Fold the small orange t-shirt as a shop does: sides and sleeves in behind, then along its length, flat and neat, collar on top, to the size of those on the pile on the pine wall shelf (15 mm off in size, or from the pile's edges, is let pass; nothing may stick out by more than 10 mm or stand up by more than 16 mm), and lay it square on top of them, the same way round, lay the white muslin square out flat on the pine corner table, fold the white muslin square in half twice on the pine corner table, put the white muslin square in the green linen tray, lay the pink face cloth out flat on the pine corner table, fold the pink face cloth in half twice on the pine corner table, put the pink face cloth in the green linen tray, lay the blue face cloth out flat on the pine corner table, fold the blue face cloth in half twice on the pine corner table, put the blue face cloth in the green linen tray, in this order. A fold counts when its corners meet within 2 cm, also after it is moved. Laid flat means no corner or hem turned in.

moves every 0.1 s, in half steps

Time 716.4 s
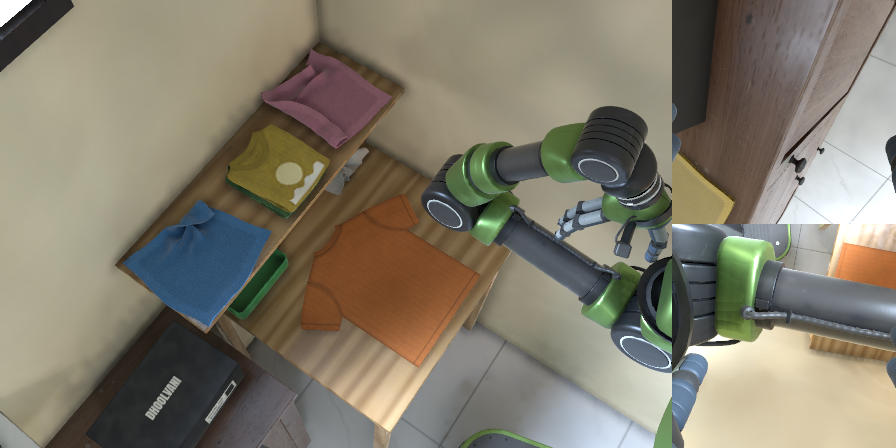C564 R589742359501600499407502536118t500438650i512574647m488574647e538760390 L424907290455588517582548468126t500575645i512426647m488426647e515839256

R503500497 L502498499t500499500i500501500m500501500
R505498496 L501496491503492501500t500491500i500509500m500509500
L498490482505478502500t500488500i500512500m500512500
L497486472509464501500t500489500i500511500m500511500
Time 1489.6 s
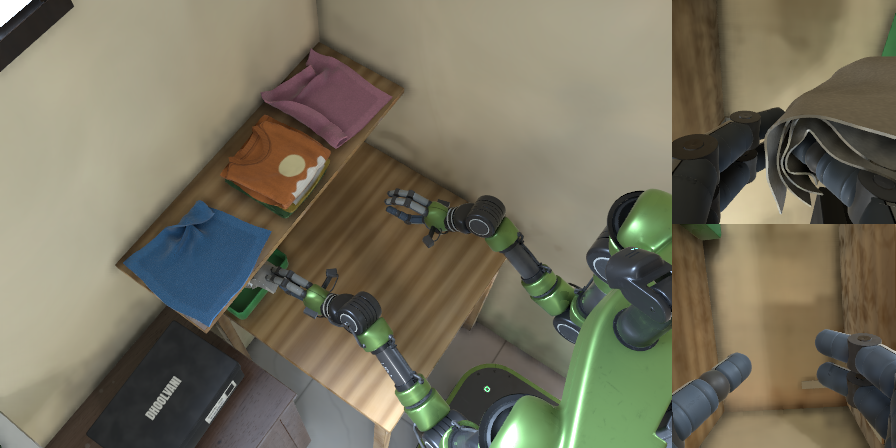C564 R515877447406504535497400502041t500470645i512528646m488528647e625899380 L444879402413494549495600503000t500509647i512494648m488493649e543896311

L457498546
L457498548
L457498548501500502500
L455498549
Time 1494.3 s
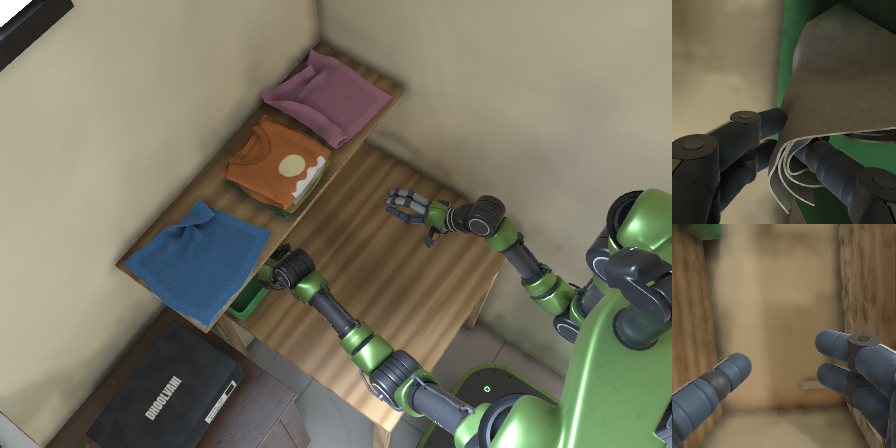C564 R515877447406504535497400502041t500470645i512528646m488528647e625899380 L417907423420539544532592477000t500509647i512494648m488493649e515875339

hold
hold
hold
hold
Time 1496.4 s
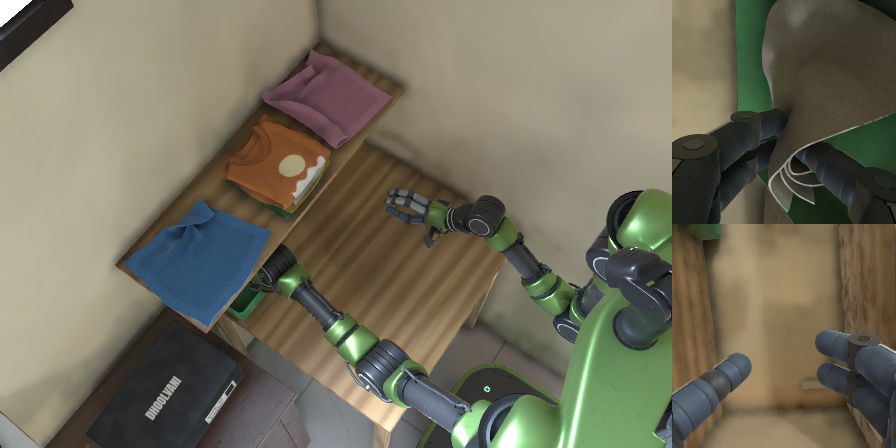C564 R515877447406504535497400502041t500470645i512528646m488528647e625899380 L415912419429559538548581466000t500509647i512494648m488493649e507867342

L499512490488500483500
L501514489488500483500
L501512491488500483500
L502510493491500486500
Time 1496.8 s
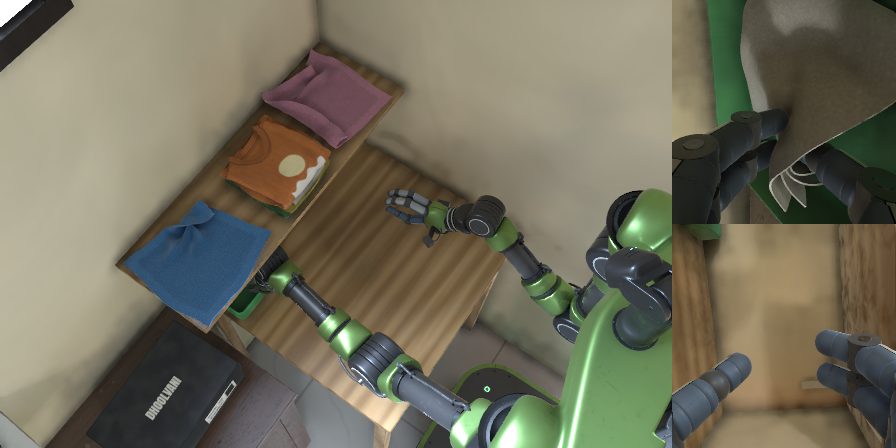C564 R515877447406504535497400502041t500470645i512528646m488528647e625899380 L415914417434567534555574461000t500509647i512494648m488493649e504862345

L502504495
hold
hold
hold
L499496498501500502500m500513494
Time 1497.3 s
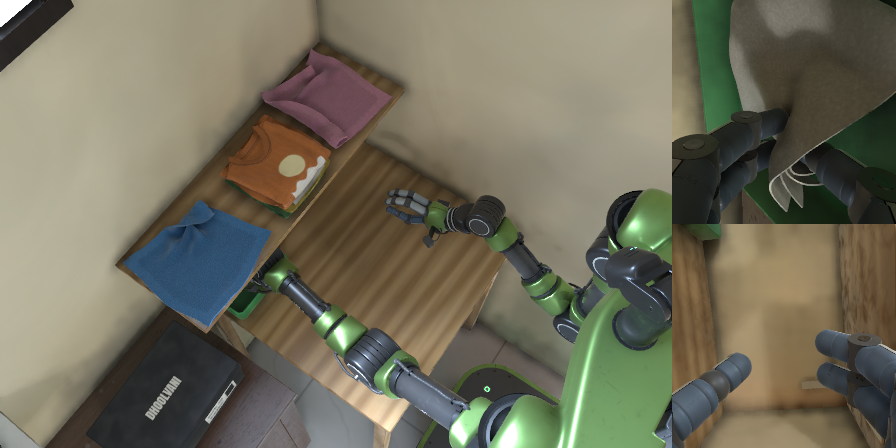C564 R515877447406504535497400502041t500470645i512528646m488528647e625899380 L415915417437571532558570459000t500509647i512494648m488493649e502859346

L498494501t500491495i500506496m500507495
L498492501501500504500t500502497i500495498m500496497
L498492501t500510499i500488499m500489499
L498492501503500503500t500512499i500487499m500489499
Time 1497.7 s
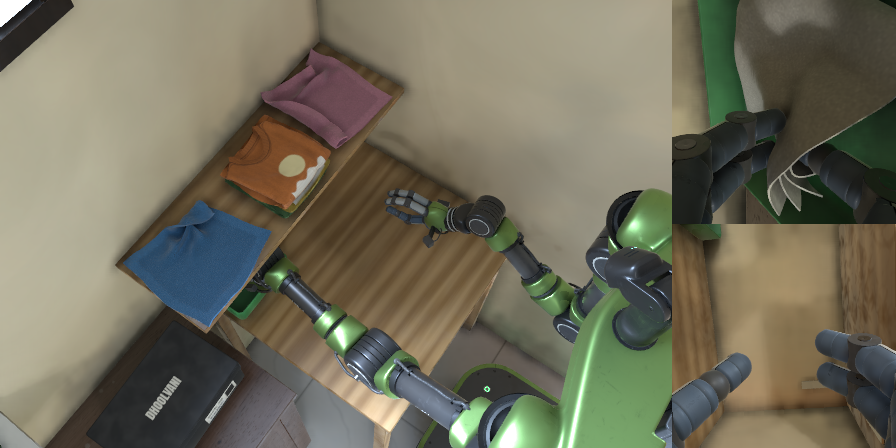C564 R515877447406504535497400502041t500470645i512528646m488528647e625899380 L414914417436570533557571459004t500511645i512491646m488490646e502859346

L496492501i500489500m500490500
L496492501503500503500t500505500i500495500m500496500
L496492501t500501500
hold
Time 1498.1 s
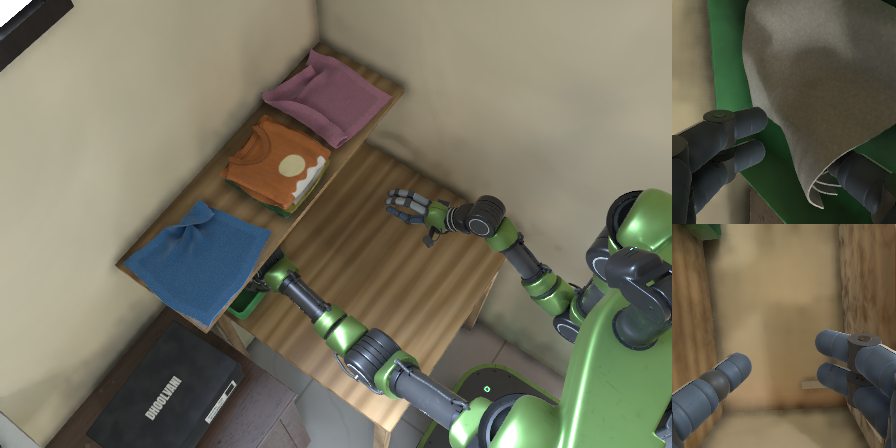C564 R515877447406504535497400502041t500470645i512528646m488528647e625899380 L413913418435568534556573460023t500521645i512481646m488481647e502860346

hold
hold
L495498491
L490498484
L487498479
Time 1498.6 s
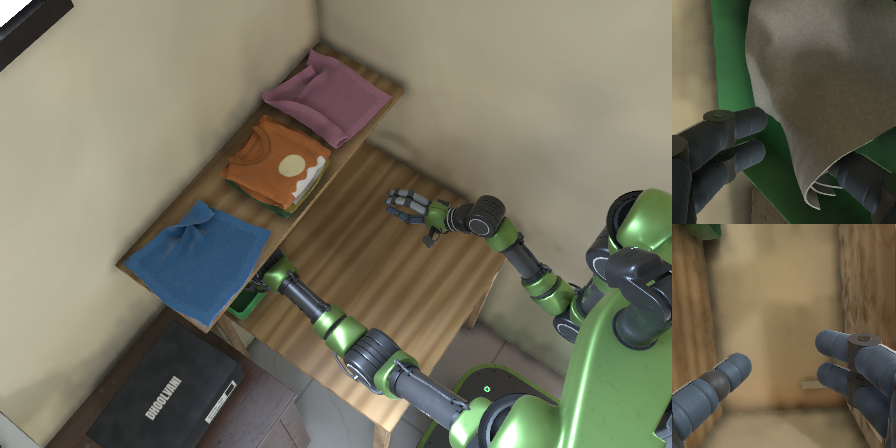C564 R515877447406504535497400502041t500470645i512528646m488528647e625899380 L412913417435568534556573460022t500521645i512481646m488481647e502859346

L485498475
L485498475
L487498475
L488498477
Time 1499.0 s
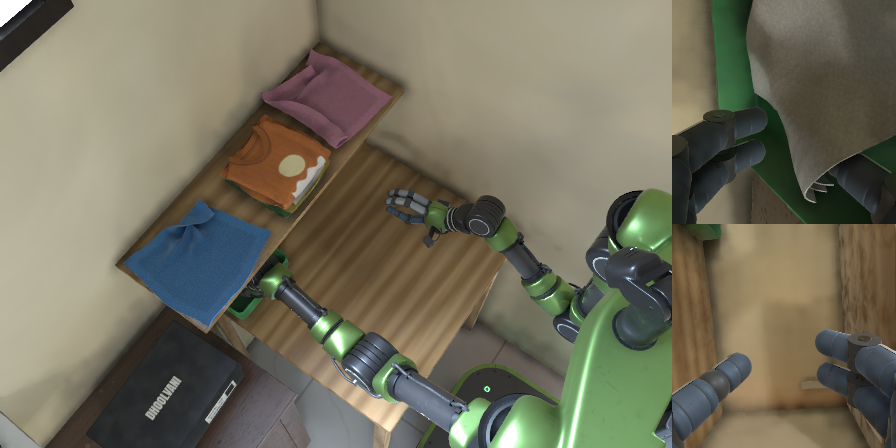C564 R515877447406504535497400502041t500470645i512528646m488528647e625899380 L410913414435568534556573460022t500521645i512481646m488481647e501860344

L487496475
L485496475
L488496477
L492498482
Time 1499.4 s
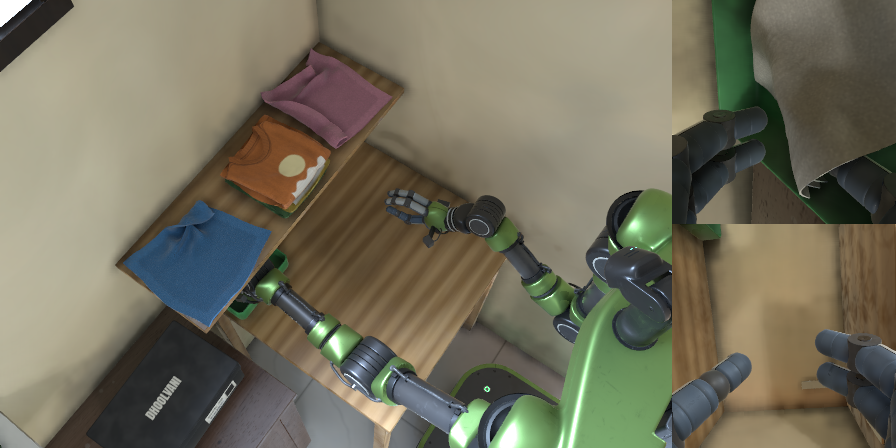C564 R515877447406504535497400502041t500470645i512528646m488528647e625899380 L408913410435568534556573461022t500521645i512481646m488481647e500861342

hold
hold
hold
hold
L502492499500496506500
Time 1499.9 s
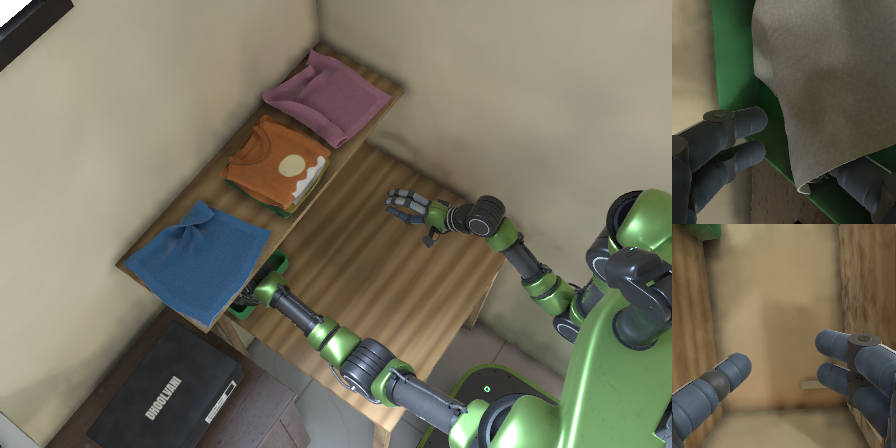C564 R515877447406504535497400502041t500470645i512528646m488528647e625899380 L407913409435568534556573460022t500521645i512481646m488481647e500861341

L504486499502494512500
L506480498503492516500
L506478498504490518500
L506476498505490520500
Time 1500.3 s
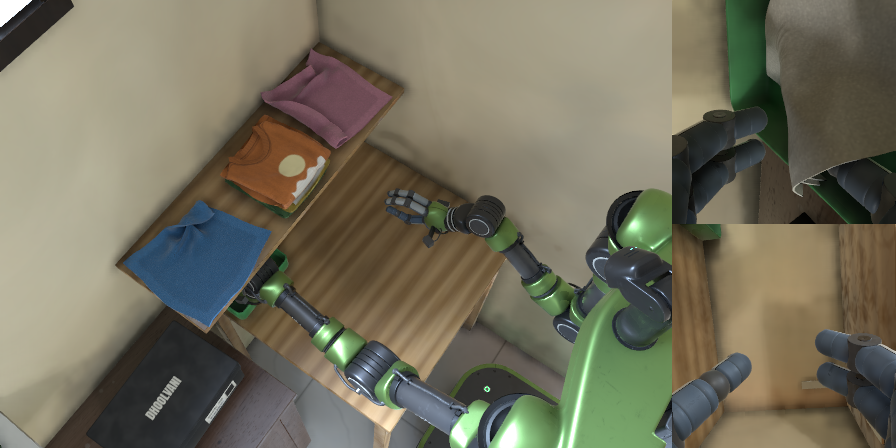C564 R515877447406504535497400502041t500470645i512528646m488528647e625899380 L407911409430564532553576463022t500521645i512481646m488481647e503865340

L505478496505490520500
L505476496504490518500
L504478494504490518500
L502476495504488518500
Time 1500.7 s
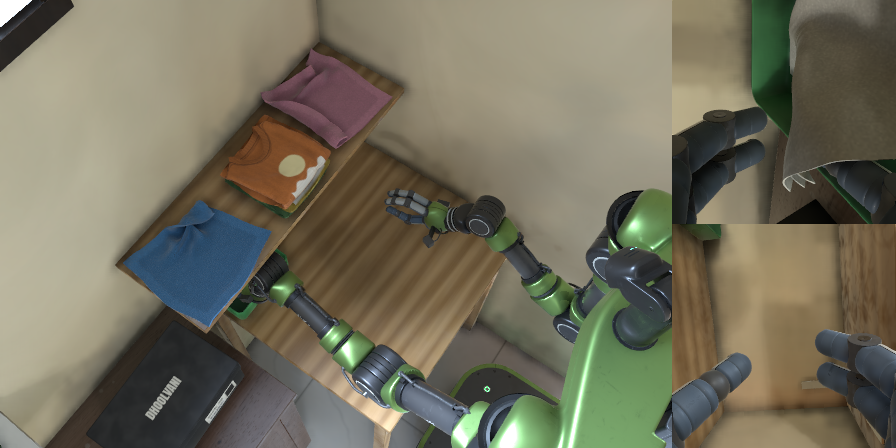C564 R515877447406504535497400502041t500470645i512528646m488528647e625899380 L407907408422555529546583468022t500521645i512481646m488481647e507869339

L502480493503488516500
L500480494503490516500
L499482490501490515500
L498486488500492513500
